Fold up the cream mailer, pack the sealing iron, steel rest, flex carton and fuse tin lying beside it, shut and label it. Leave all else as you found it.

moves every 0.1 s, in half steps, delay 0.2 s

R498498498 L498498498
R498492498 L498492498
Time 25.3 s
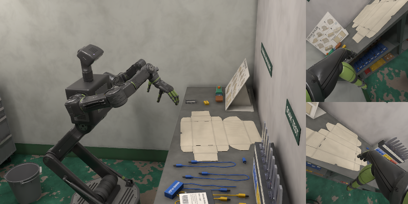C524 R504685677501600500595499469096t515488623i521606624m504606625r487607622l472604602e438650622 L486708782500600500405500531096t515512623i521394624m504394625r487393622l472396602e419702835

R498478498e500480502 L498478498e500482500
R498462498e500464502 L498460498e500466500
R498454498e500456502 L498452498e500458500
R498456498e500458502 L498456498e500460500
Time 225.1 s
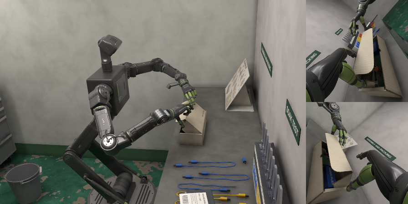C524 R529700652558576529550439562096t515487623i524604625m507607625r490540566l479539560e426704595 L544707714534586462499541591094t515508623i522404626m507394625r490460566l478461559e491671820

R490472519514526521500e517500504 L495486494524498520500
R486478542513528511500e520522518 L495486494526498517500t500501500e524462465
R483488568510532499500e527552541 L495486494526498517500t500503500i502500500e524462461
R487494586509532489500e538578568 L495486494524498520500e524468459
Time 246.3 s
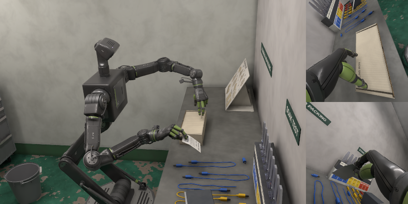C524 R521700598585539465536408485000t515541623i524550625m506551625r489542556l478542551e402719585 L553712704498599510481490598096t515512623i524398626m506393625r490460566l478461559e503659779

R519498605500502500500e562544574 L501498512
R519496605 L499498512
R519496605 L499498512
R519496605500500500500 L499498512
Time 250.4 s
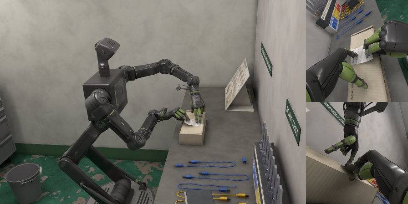C524 R532721682578547459542412478000t515541623i524550625m506552625r489542556l478542551e454726637 L547720694499600509482490598096t515512623i524398626m506394625r490460566l478461559e504661775

L496522502
hold
hold
Lm500497502
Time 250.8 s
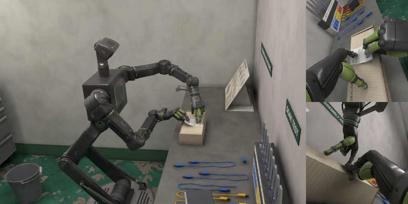C524 R532721682578547459542412478000t515541623i524550625m506552625r490543556l478542551e454726637 L547721694500600506482494598096t515512623i524398626m506395624r490460566l478461559e504663776

hold
R502500496
R503500494
Lm499496501
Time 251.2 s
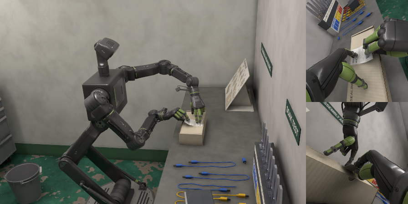C524 R532721682578547459542412478000t515540623i524550625m506552625r490543556l478542551e454726637 L547721694500600506481494598096t515512623i524398626m507395625r490460566l478461559e504663776

Lm499496501
Lm499496501
Rt503516493i497492496 Lm499495501
Rt502508497i499496498m499495497
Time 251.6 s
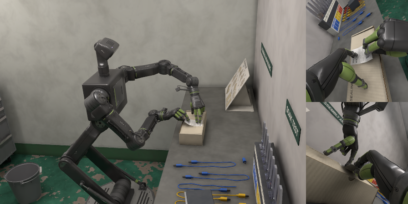C524 R532721682578547459542412478000t515540623i524549625m506552625r490543556l478542551e454726637 L547721694500600506481494598096t515512623i524398626m506395625r490460566l478461559e504663776

R501498494t500499500i500501500m500501500
R502496496t500498500i501503500m500503500
R502494498t500496500i500505500m500504500 Lm500495501
R502494498t500488501i500515501m500513500r500498502l500499502
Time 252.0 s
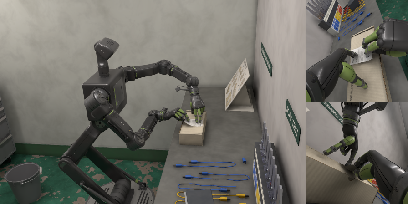C524 R532721681578547459542412478000t515540623i524550625m506553625r490543556l478542551e454726637 L547721694500600506482494598096t515512623i524398626m506395625r490460566l478461559e504663776

R500494498t500480501i501518501m500516500r500497504l500499503 Lm500494500
R500494498t501479500i500514500r500498507l501498506
Rt501484499i500507500l501499503
R498496500500500500500t501488499r500500504 Lm499493500
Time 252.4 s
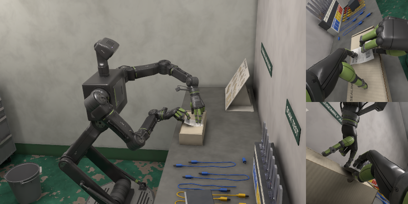C524 R532720681578547459541412478020t514528624i524563625m506564625r490541558l478541552e454726637 L547721694501600506481495598096t515512623i524398626m506395626r490460566l478461559e504663776

R496496502l500500502
R496496502r500500502
Rr500500502
R490498505t500494501r500500502l500500502
